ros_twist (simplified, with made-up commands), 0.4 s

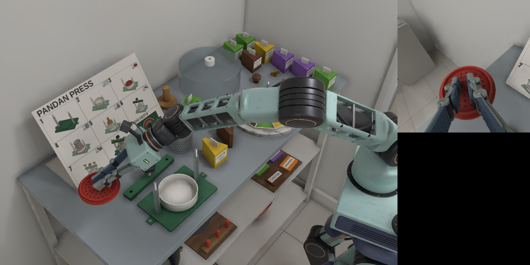R 701 359 1044, 59 57 -57, 70 -72 1, 15. Base. Camera 125 907 1941, 32 -65 -69, -89 -45 0

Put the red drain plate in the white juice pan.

twist: {linear: {x: -0.186, y: -0.083, z: 0.109}, angular: {x: 0.00, y: 0.00, z: -0.14}}
gripper: {position: 0.008}
cmd_vel: {linear: {x: 0.000, y: 0.000}, angular: {z: 0.000}}
